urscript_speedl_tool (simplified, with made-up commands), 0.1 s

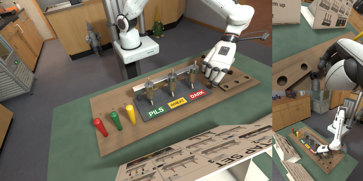R 339 495 496, -1 100 -1, -64 -2 -76, 18, tips 24 39 155, 24 94 156, 8 62 106, -14 57 94, -31 56 85. Base. Camera 518, -10 70 71, 99 14 0

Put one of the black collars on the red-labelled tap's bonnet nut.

speedl(in_tool([0.000, 0.003, 0.037, 0.00, 0.00, 0.00]), a=5)
rq_move(222)
set_thumb([0.000, 0.000, 0.000])
set_index([0.000, 0.000, 0.000])
set_middle([0.000, 0.000, 0.000])
set_ring([0.000, 0.000, 0.000])
set_little([0.000, 0.000, 0.000])
set_base([0.000, 0.000, 0.00])
